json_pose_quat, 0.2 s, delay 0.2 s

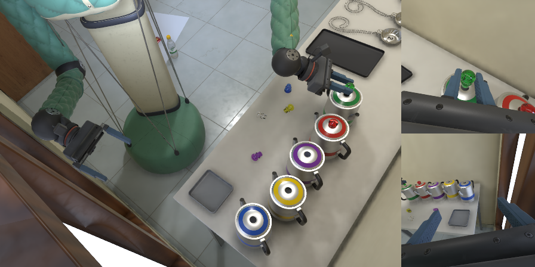R 667 116 281, 49 82 -30, 86 -51 5, 110. L 487 814 176, 33 86 -39, 93 -36 0, 26. Camera 1045 437 981, -51 -10 -86, 9 98 -16
{"right": {"position": [0.667, 0.116, 0.281], "rotation": [0.278, -0.693, -0.413, -0.522], "gripper": 0.110}, "left": {"position": [0.487, 0.814, 0.176], "rotation": [0.312, -0.687, -0.471, -0.457], "gripper": 0.026}}

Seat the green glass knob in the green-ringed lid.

{"right": {"position": [0.667, 0.117, 0.281], "rotation": [0.278, -0.693, -0.412, -0.522]}, "left": {"position": [0.488, 0.814, 0.170], "rotation": [0.312, -0.687, -0.472, -0.457], "gripper": 0.000}}
